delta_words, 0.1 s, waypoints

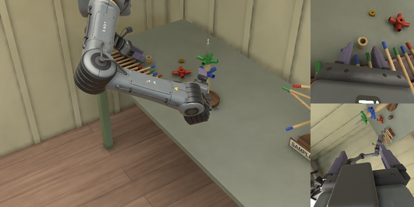R 117 825 1223, 9 18 98, -33 93 -14, 94. L -105 1105 1916, 77 62 17, 21 0 -98, 52. Base. Camera 1156, -2 59 80, 100 3 0

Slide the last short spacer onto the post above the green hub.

R up 1 L right 12 down 10 away 2 tipaway 0 B500500500
